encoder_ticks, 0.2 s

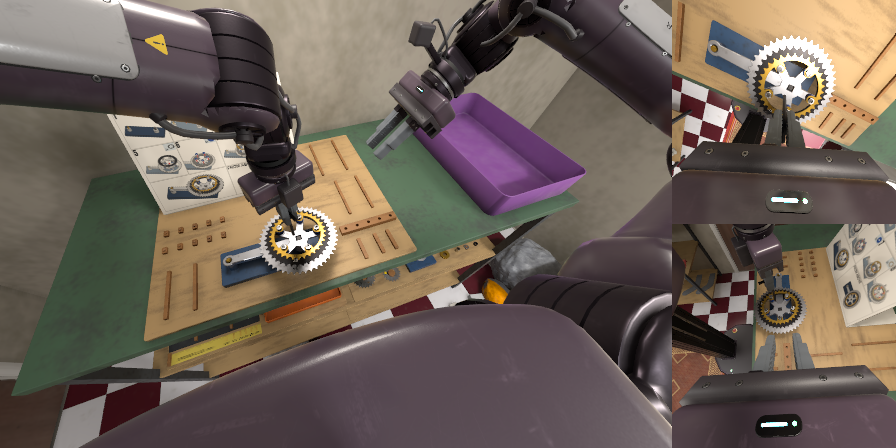R joints 122 75 -98 108 -75 50 49, 435 -218 1123, 0 71 -71, 100 0 0, 24. L joints 140 6 -119 107 -52 42 34, 401 -25 1031, -1 0 -100, 36 -93 0, 5. Torso joints 689. Base. Camera 123 -26 1388, 53 -19 -83, -33 -94 0
3431,2897,929,3275,1191,2617,2608,24,3645,2111,692,3262,1456,2522,2431,5,689,0,0,2048

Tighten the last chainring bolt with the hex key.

3432,2897,929,3274,1190,2618,2607,24,3609,2123,712,3233,1393,2509,2674,0,688,0,0,2048
